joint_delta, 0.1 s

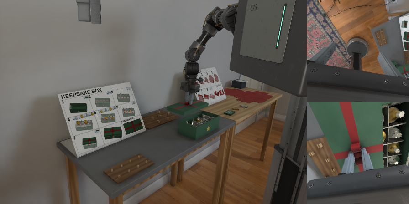R joints 52 102 -110 107 -32 -7 49, 147 -639 143, 0 0 -100, -65 76 0, 20. L joints 129 6 -115 72 -84 43 149, 570 118 574, 1 0 -100, 0 -100 0, 110. Torso joints 878. Base. Camera 484 586 546, -9 -95 -31, -100 9 3

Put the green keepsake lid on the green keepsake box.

R498500499507498497504481 B500500500
